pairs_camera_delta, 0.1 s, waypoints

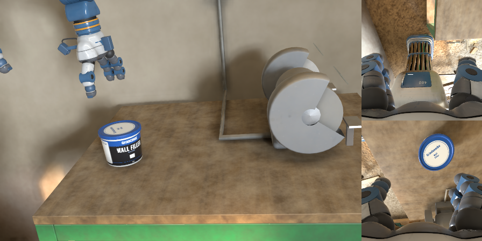R -188 -98 960, 21 91 35, 30 -40 86, 101, tips 0 -63 116, 15 61 118, -15 61 118. L -433 -112 819, 11 93 36, 99 -5 -16, 115, tips 0 72 116, 15 -71 117, -15 -71 117. Camera 473, -11 -93 -36

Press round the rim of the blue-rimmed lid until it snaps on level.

done
